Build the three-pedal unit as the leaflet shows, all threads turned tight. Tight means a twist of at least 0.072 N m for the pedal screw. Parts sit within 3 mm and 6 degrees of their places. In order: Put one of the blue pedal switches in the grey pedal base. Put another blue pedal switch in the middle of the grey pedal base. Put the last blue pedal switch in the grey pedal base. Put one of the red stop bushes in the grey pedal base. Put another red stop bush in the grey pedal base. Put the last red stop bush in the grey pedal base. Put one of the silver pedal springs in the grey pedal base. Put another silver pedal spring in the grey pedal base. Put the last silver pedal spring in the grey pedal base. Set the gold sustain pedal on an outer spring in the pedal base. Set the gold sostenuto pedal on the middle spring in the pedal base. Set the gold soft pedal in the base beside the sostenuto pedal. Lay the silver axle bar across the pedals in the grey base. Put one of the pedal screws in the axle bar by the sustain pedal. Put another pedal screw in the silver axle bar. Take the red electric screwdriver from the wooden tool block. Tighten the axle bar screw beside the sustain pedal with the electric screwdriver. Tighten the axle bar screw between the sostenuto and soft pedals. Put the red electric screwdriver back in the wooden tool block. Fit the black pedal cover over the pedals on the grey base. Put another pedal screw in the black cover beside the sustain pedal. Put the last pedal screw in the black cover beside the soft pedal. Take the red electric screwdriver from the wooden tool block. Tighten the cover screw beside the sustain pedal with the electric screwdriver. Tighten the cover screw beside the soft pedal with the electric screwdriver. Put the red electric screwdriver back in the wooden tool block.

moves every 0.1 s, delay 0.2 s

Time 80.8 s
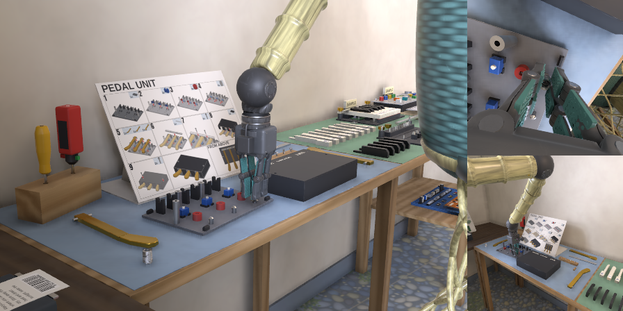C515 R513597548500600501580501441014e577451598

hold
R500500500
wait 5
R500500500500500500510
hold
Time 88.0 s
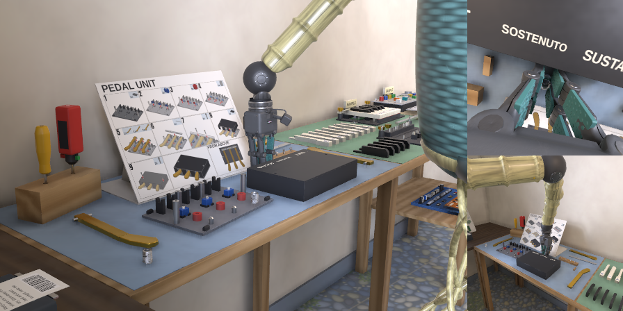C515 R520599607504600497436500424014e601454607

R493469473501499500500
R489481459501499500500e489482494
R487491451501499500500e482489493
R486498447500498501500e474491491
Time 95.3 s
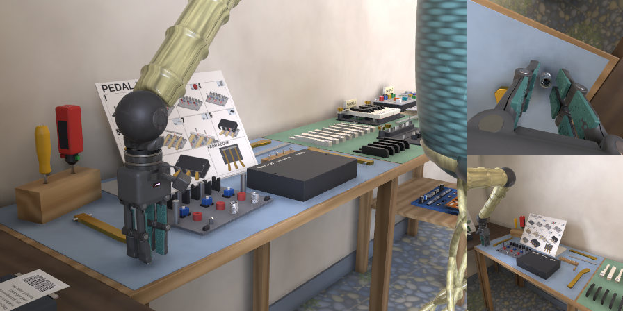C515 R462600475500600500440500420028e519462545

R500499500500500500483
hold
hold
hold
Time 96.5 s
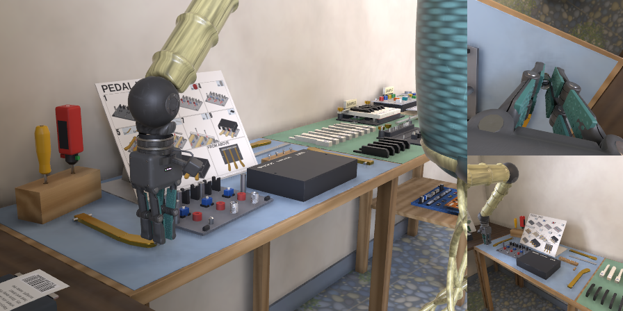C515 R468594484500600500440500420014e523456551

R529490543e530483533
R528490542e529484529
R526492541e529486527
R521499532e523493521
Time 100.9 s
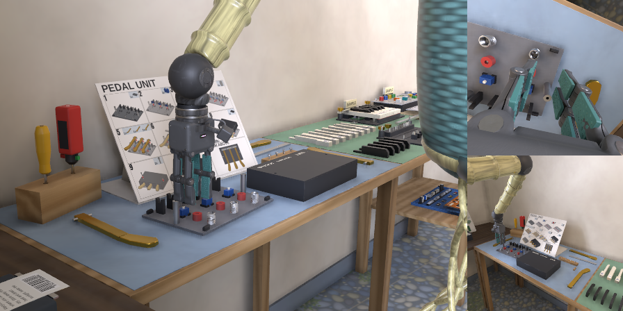C515 R477587514500600501437501422041e541446572

R451500493500504501507e480517480
R451501493500504501500e480519479
R455503493500504501503e482519480
R466512495500503501500e484522482
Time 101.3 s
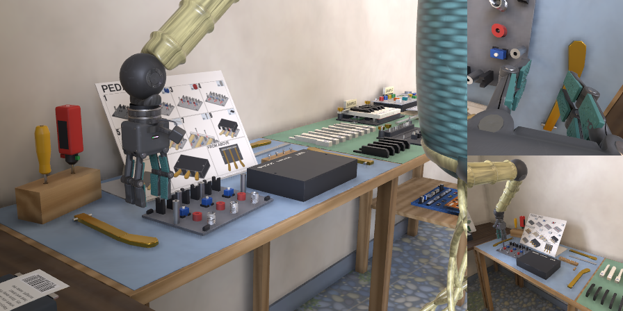C515 R458587511501600500434501425052e532454563

R478517497e488521486
R491517499500501501500e494516493
R498512500
R500506500
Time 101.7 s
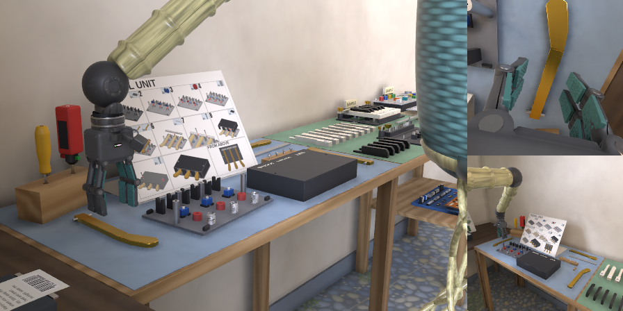C515 R440591509501600500430500428060e525463556

hold
R501500500
hold
hold
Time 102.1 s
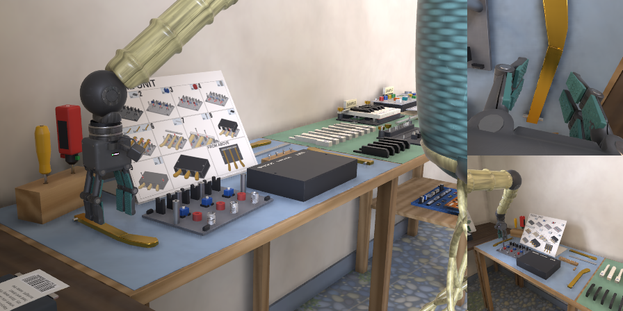C515 R439595509500600500430500429060e524466555

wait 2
R500500501
hold
R500500500
hold
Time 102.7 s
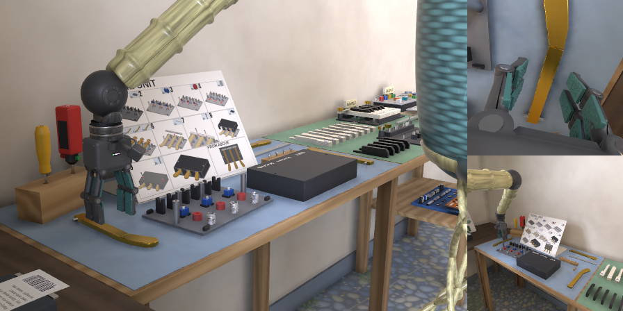C515 R439595509500600500430500429060e525466555

R500500499500500500491
R500503499
R499507499500499500481
R498512498
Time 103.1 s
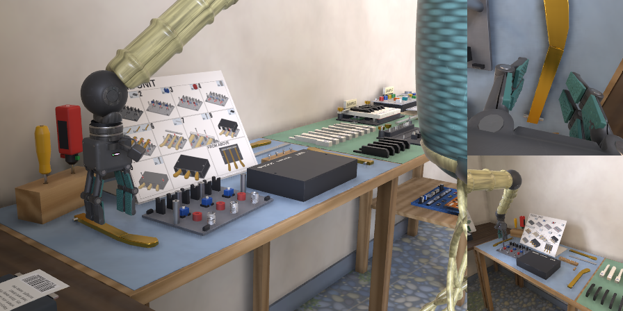C515 R439595509500600500430500429054e525466555

R499515498500500500497
R500514498
R500510499
R500505500e501506501
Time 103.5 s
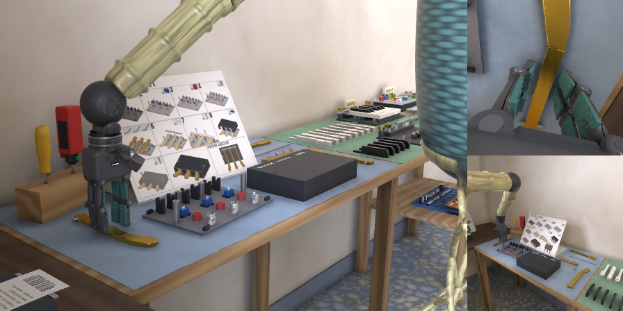C515 R439600508500600500430500428037e523469553

hold
R500500500
R500500499500500500477
hold
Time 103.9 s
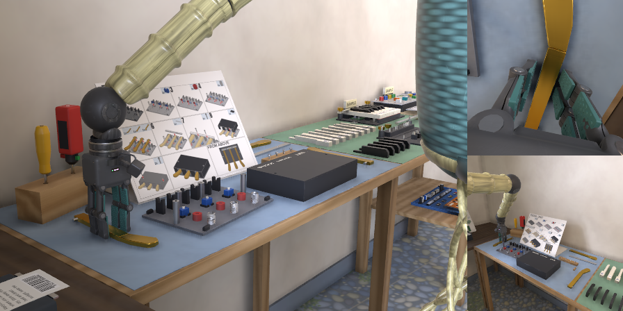C515 R439602508500600500430500428037e523472553

hold
hold
hold
R500495500
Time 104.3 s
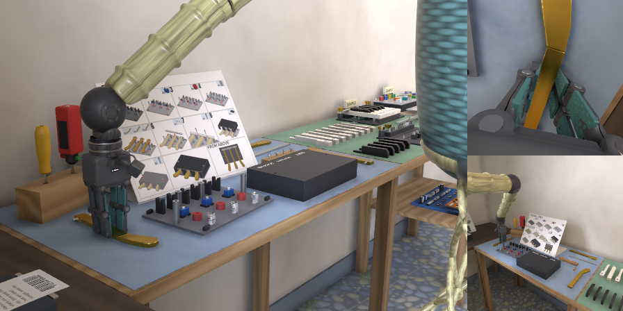C515 R439602508500600500430500428024e523472553

R500488500
R500474500
R501461501e506474508
R507454504500499500500e511467513
R515455509500498500500e515465517
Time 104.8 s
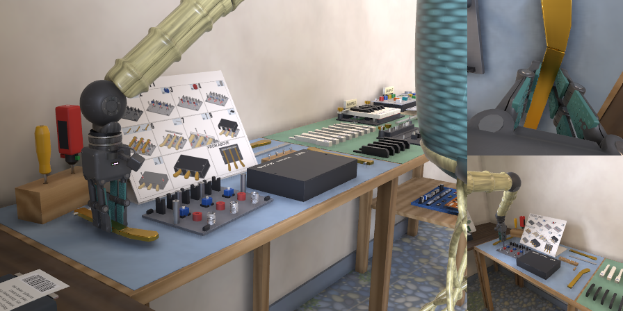C515 R439599508500600500430500428024e524467554

R527469517500498499500e521470523
R538487525500498499500e526478528
R545498528500498499500e529483530
R545498528500498500500e531485530
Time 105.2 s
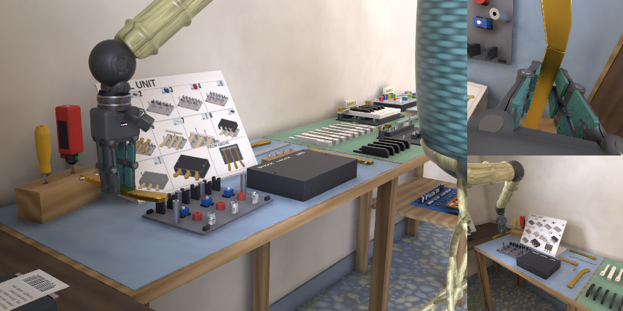C515 R445580512500600500432500427024e531453561

R546499528500498499500e532486529
R545499528500497499500e532487527
R545499529e533487526
R545499528500498499500e533489524
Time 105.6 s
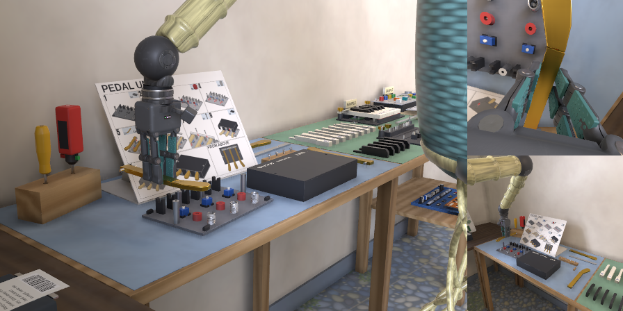C515 R465579524500600500434500425024e544446574

R546500528500498499500e535488523
R545499528500498500500e536490522
R545499528500498500500e538491522
R544499528500498499500e538491520
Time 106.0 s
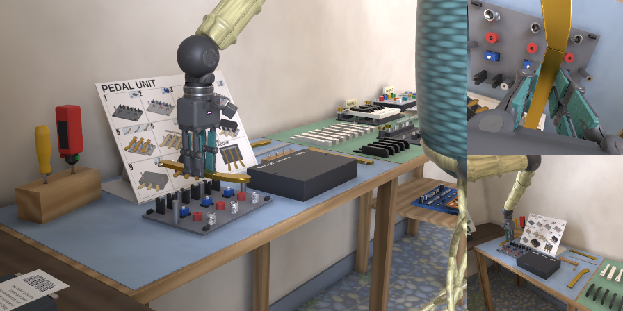C515 R485579537500600500437500422024e559440585

R538503524500498499500e532496516
R531507519501498499500e524500512
R518513511
R506518504
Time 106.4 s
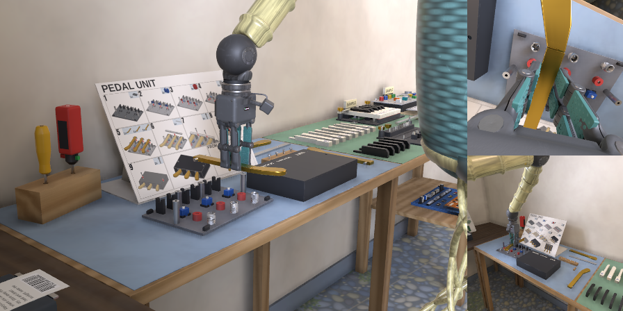C515 R504580548500600500439500420024e575437594

R501518500
R500515499500500500500
R500508499
R500502500
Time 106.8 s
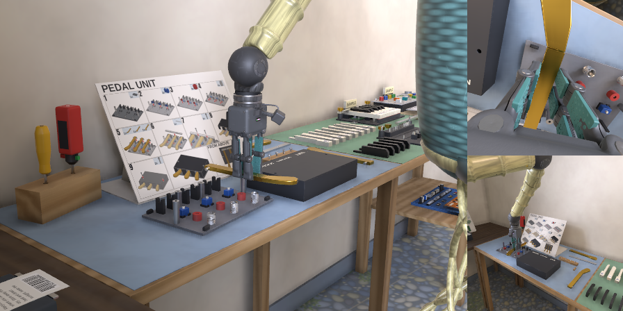C515 R509587551501600501440501420024e576441595

hold
hold
hold
hold
